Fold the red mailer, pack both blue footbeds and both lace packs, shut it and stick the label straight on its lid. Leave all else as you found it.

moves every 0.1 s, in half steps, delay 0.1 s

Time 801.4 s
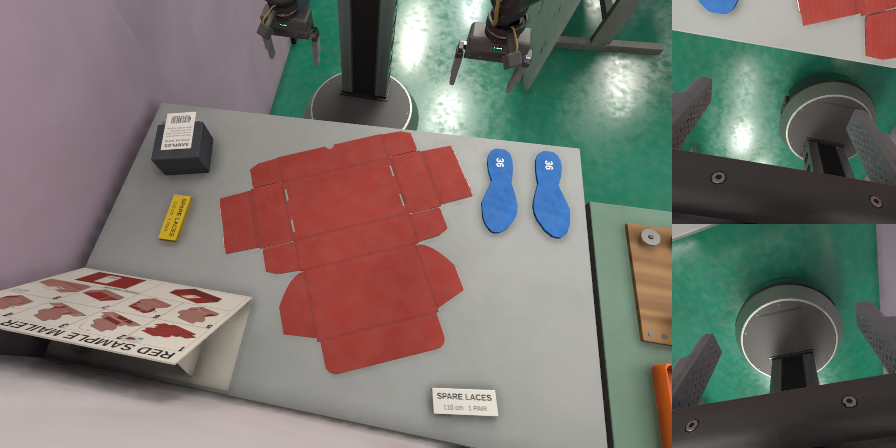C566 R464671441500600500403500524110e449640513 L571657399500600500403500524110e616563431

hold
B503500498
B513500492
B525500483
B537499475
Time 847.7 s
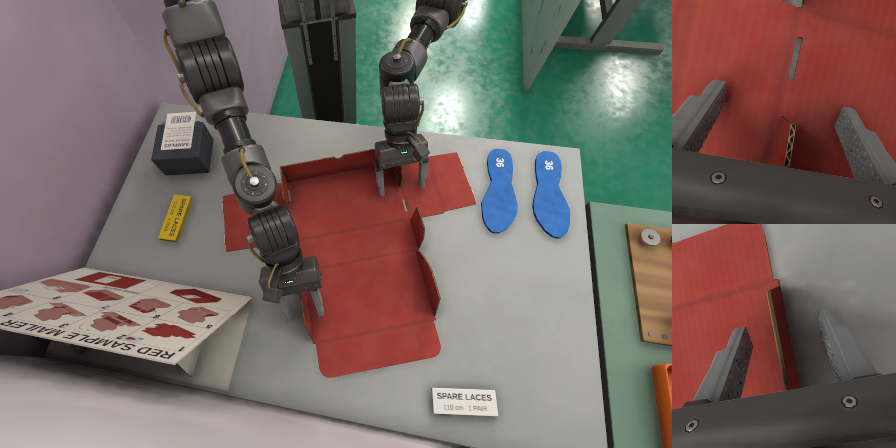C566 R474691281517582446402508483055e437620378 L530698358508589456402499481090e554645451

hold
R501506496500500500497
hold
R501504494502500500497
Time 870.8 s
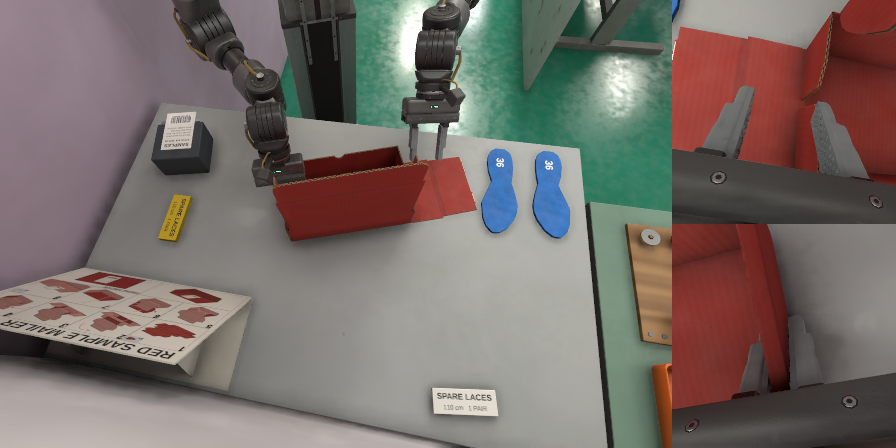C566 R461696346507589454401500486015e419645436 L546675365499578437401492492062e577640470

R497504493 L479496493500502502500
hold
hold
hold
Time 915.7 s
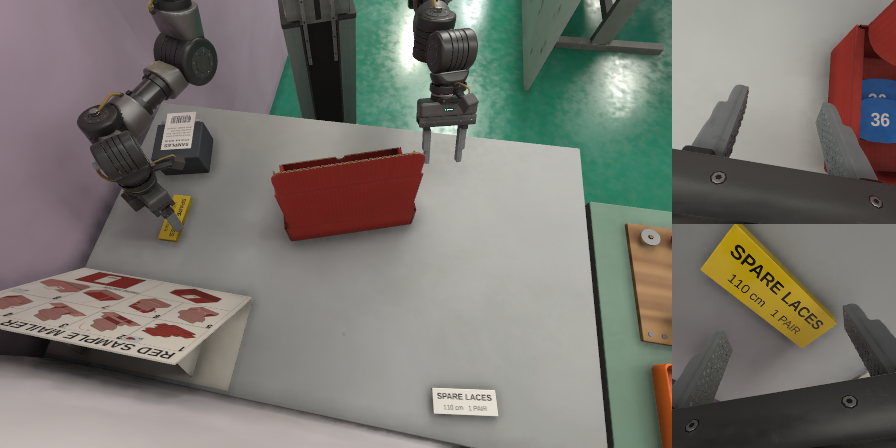C566 R389690340491599490576500435091e411640412 L549672360503583444400503499056e548645466

hold
R502522510
R506544517500502502500
R506548517
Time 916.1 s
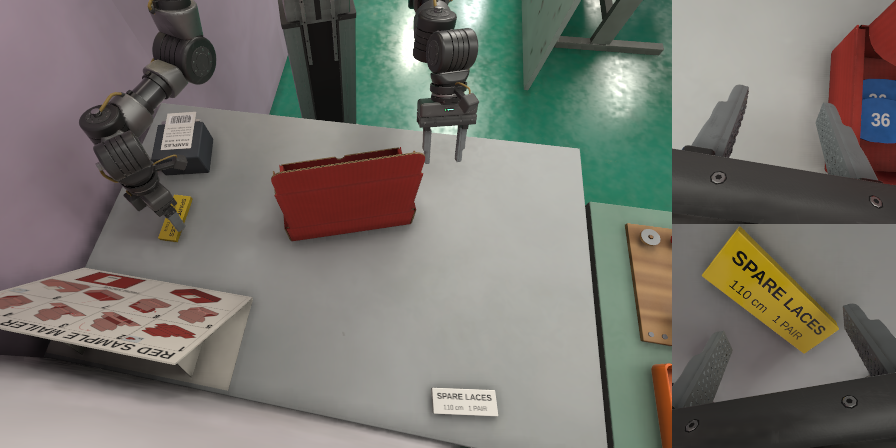C566 R389692342491599490576500435091e410641413 L549672360503583444400503499056e548645466

R504538511498500500500
R503522505
R502508500
hold
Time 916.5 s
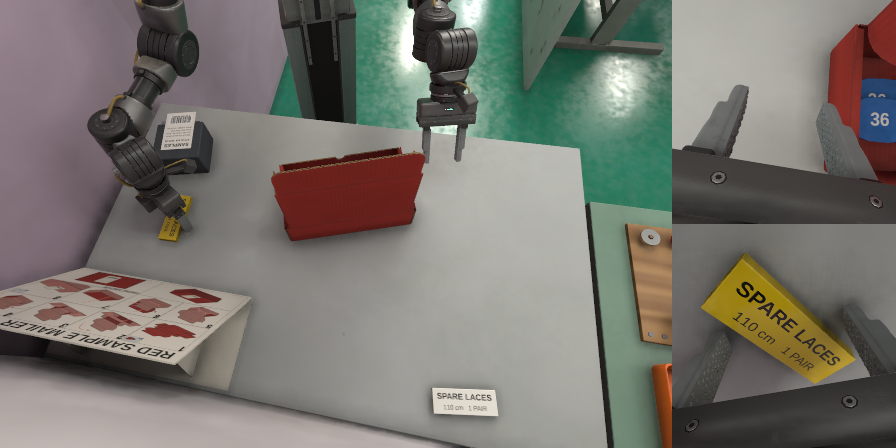C566 R390699344490599489575500434091e400641419 L549672361503582444400503499056e548645466

R500500498500500500460
R500500500500500500460
R500500500500500500460
hold
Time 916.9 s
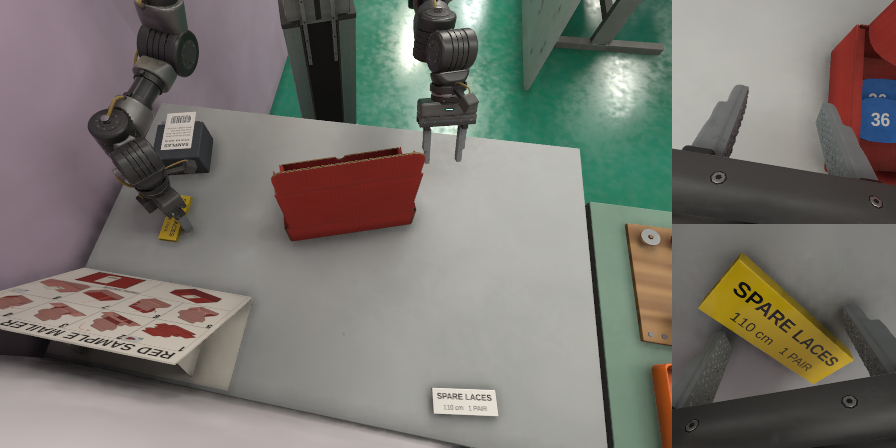C566 R390699343490599489575500434084e400641419 L549672361503583444400503499056e548645466

R500500500500500500460
R500498500500500500460
R500498500500500500490
R500500500500500500490
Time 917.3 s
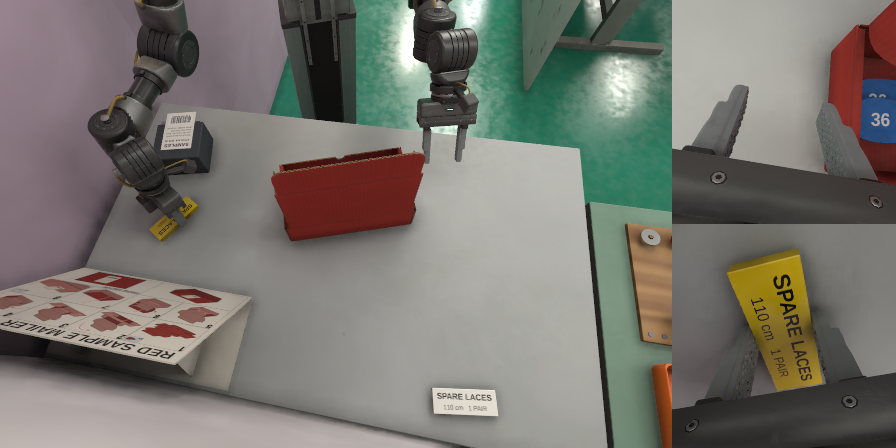C566 R390699343491599489575500434043e400641419 L549672360503583444400503499056e548645466

R500500500500500500490
R500500500500500500490
R500500500
hold
hold
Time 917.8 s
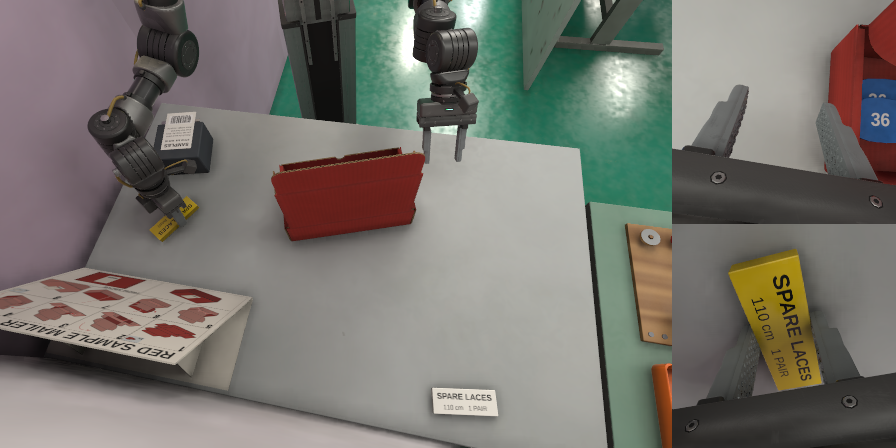C566 R390699343491599489575500434041e400641419 L549672360503583444400503499056e548645466

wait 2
R504456499490506498500
R506414499480512499500
R510396503467526505500
R515400506460540510500
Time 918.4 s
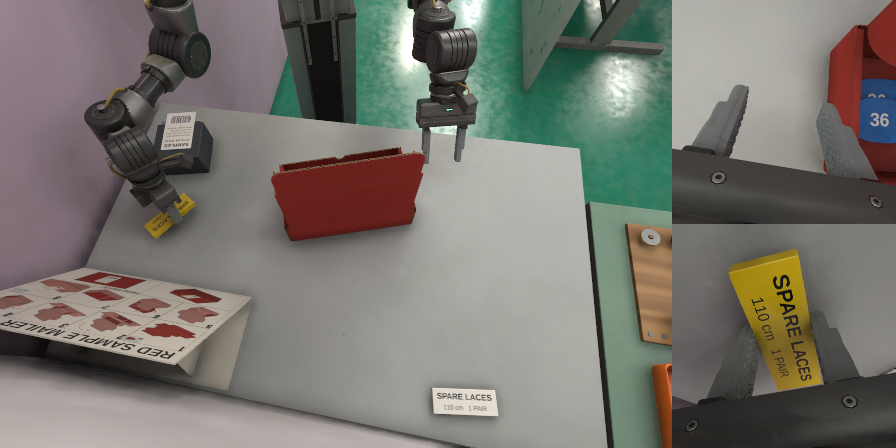C566 R391688343491598480571493430041e413643422 L549672360503583444400503499056e548645466

R530410513457544502500
R546428517459540490500
R571458527467536477500
R592478534476534470500
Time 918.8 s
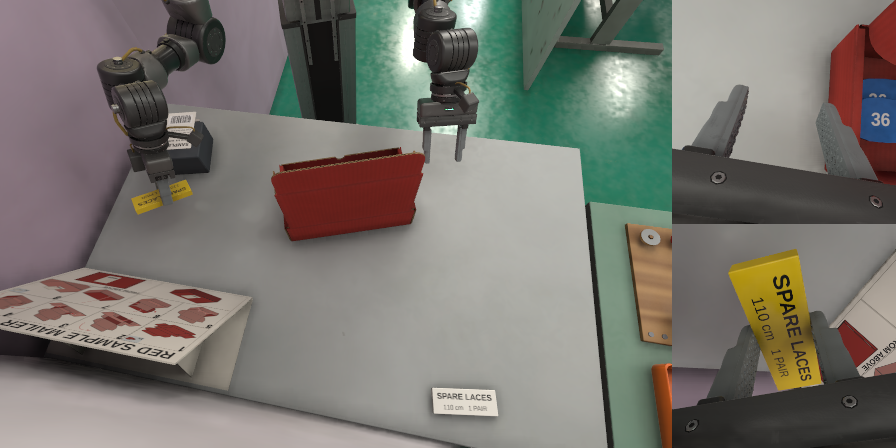C566 R396672345482590460551474418041e411644434 L549672361503582444400503499056e548645466

R605490540483532463500
R603496540488530460500
R604498534490528458500
R603498530492524460500e404484508
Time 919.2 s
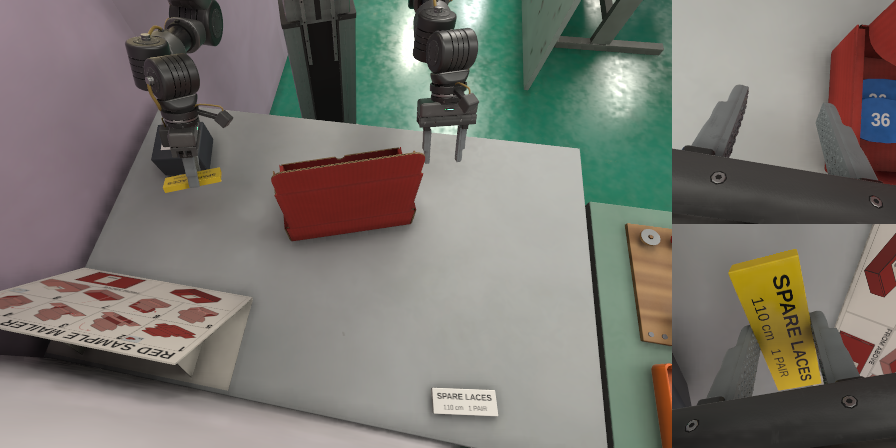C566 R416669353492587451521453414041e410644447 L549672360503583444400503499056e548645466

R604504524497514467500e410486478
R604510518504504476500e473498468
R610512511509498483500e535510469
R612508507510498487500e555512468
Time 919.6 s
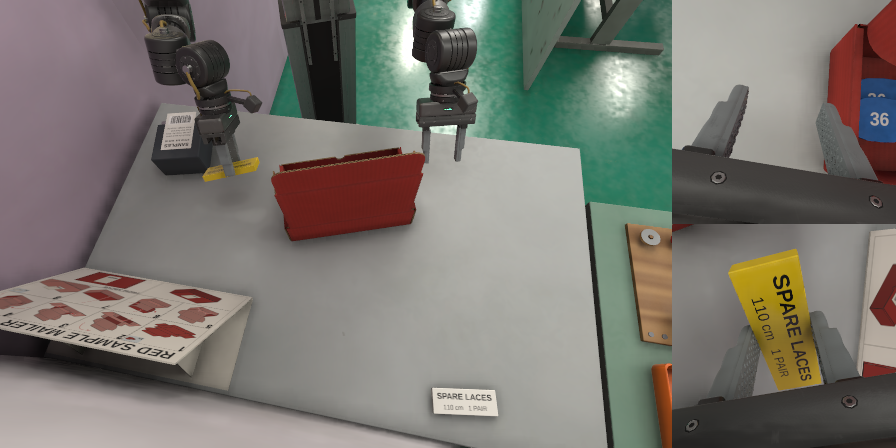C566 R440669358507586449499449414041e399643443 L548672360503583444400503499056e548645466

R611506505510498489500e562512467
R609506504510498489500e562510463
R607506502510498489500e559506458
R607506502509498491500e554500454
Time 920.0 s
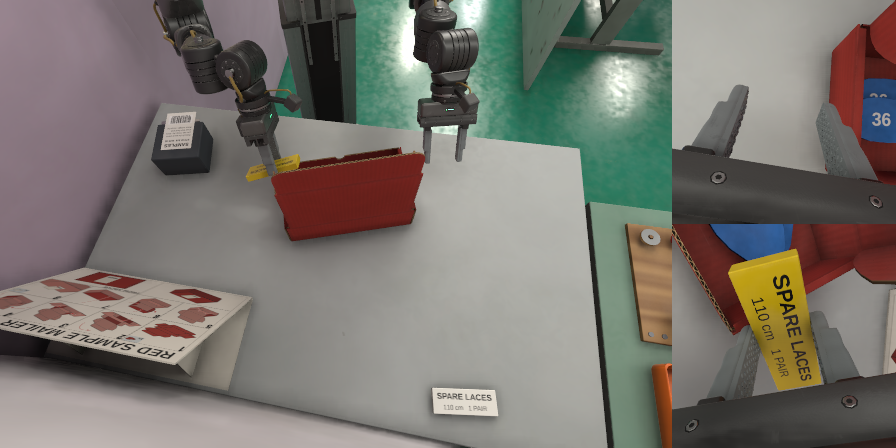C566 R460671359513588455497455411041e408644437 L549672361503583444400503499056e549645466

R609506502509496493500e545496444
R601506503505496493500e533492440
R564504504503498494500e520494461
Re510500489
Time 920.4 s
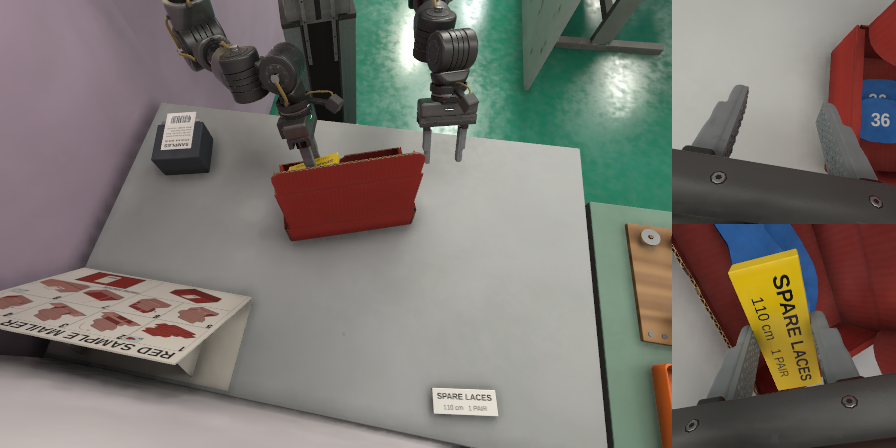C566 R482672359519590460496460408041e417644425 L549672360503582444400503499056e548645466

hold
hold
hold
R501530478506498513500
